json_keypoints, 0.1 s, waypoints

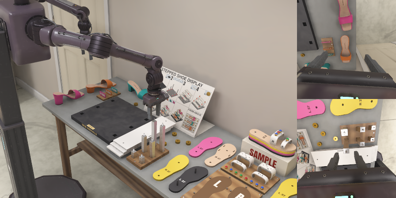R 481 -521 207, 0 0 -100, -99 -16 0, 44. L 492 277 269, 0 0 -100, 0 100 0, 110. Base. Camera -384 -1735 1106, 50 73 -48, 83 -56 1
{"right": {"points": [480.8, -520.6, 327.0, 512.9, -515.6, 207.1, 449.2, -525.6, 207.0]}, "left": {"points": [491.8, 277.7, 389.5, 492.5, 342.5, 269.3, 492.3, 212.5, 269.6]}, "base": [0.0, 0.0, 0.000]}

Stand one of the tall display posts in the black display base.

{"right": {"points": [481.7, -521.6, 295.7, 513.3, -516.7, 175.8, 450.4, -526.0, 175.7]}, "left": {"points": [492.7, 277.2, 389.4, 492.7, 342.3, 269.5, 492.6, 212.3, 269.3]}, "base": [0.0, -0.1, 0.000]}
